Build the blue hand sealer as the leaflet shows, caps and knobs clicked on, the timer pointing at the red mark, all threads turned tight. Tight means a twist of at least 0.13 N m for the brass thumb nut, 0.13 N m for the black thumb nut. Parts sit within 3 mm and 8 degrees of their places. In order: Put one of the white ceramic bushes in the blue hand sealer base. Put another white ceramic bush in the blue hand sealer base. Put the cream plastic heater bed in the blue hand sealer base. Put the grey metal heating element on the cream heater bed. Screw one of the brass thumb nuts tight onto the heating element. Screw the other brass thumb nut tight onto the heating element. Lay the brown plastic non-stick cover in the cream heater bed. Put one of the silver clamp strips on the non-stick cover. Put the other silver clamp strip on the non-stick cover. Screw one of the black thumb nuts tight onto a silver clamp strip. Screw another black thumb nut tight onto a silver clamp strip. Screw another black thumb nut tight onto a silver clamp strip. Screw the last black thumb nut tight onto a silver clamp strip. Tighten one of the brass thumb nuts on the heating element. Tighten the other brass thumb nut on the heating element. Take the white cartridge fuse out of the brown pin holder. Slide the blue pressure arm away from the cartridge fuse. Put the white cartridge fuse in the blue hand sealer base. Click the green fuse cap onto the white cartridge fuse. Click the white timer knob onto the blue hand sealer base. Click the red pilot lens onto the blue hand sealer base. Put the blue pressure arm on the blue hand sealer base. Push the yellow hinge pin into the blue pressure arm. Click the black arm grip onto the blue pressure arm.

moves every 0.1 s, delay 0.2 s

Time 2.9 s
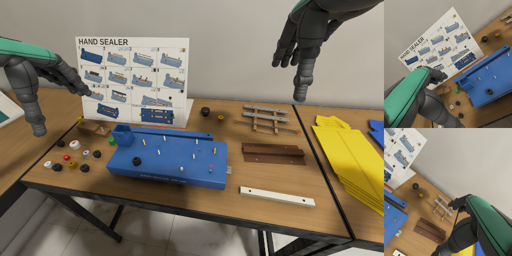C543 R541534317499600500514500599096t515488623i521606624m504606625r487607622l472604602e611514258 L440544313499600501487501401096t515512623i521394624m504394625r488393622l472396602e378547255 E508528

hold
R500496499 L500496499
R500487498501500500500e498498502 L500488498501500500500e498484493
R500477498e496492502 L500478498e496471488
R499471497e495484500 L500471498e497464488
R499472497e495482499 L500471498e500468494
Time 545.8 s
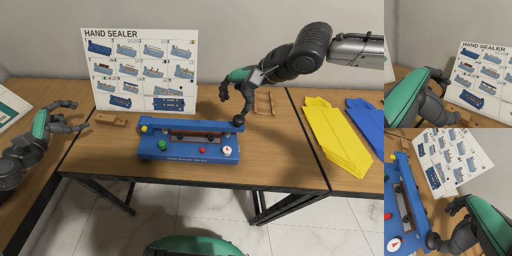C552 R532584338501600500442501582060t516509624i524584625m506584625r490540566l478539560e614525269 L408597339544553572558545432060t515491624i523416625m506416625r490460566l479461559e378554213 E504543

R500501500
R499504502
R497508504
R497511504e495500506
R498511503
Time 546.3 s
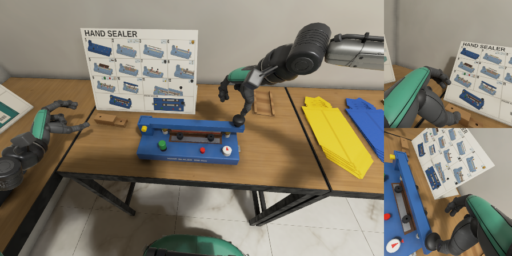C552 R531586339500600500442501582060t515509624i524584625m506584625r490540566l478539560e613525270 L408597340544553572558545432060t515491624i523416625m506416625r490460566l479461559e378554213 E504543

R499509502
R500507500
R500507499
R501510499
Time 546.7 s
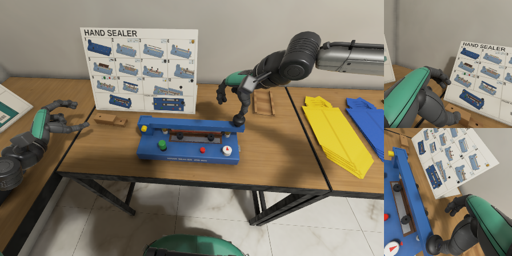C552 R530589340501600500442500582061t515508624i524584625m506584625r490540566l478539560e612525271 L408597339544553572558545432060t515491624i523416625m506416625r490460566l479461559e378553213 E504543

R501513500
R501515500t500502501
R501516500
R502517499t501505501
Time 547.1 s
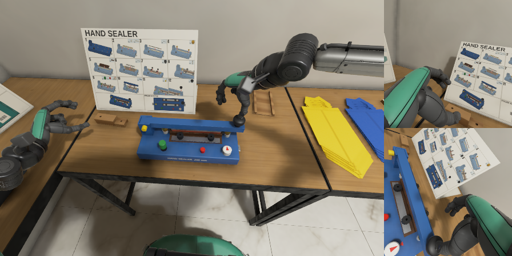C552 R530590340501600499442501582063t514506624i524584625m506584625r490540566l478539560e612526273 L408597340544553572558545432060t515491624i523416625m506416625r490460566l479461559e378554214 E504543

Rt501506501
Rt502507501
hold
Rt503507501
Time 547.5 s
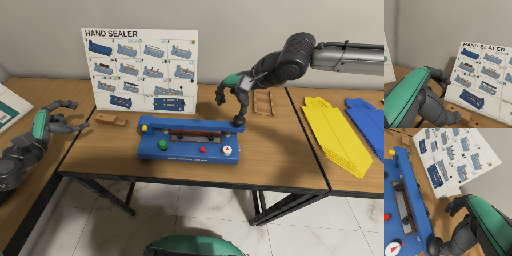C552 R530590340502600498442503581063t514506624i524584625m506584625r490540566l478539560e611525273 L408597340544553572558545432060t515491624i523416625m506416625r490460566l479461559e378554214 E504543

Rt503508501
hold
hold
Rt504508501
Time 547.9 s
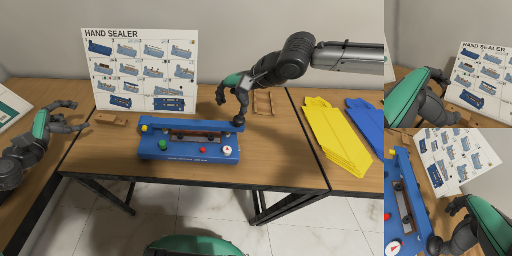C552 R530590340502600498442503581061t513508624i524584625m506584625r490540566l478539560e611525273 L408597340545553572558545432060t515491624i523416625m506416625r490460566l479461559e378554214 E504543

R503515500
R503511500t504508501
R503506500t505508501
R502501500
R501497500
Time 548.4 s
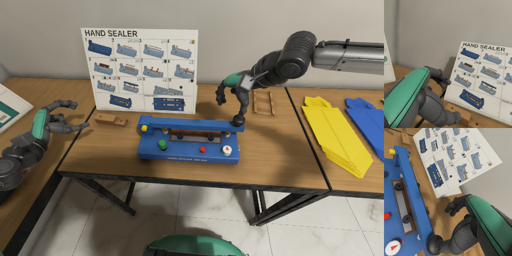C552 R530589340502600498442503581059t515510625i524584625m506584625r490540566l478539560e611525273 L408597340544553572558545432060t515491624i523416625m506416625r490460566l479461559e378553214 E504543

R500494500
R499493500t500500499
R500495500t497495499
Rt497494499
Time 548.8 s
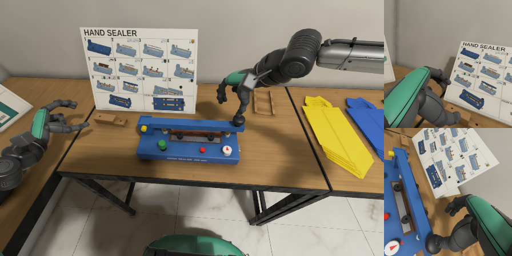C552 R530587340501600499442501582054t518515625i524584625m506584625r490540566l478539560e612525271 L408597339544553572558545432060t515491624i523416625m506416625r490460566l479461559e378553213 E504543

R500500500
hold
R500496500
R500489500
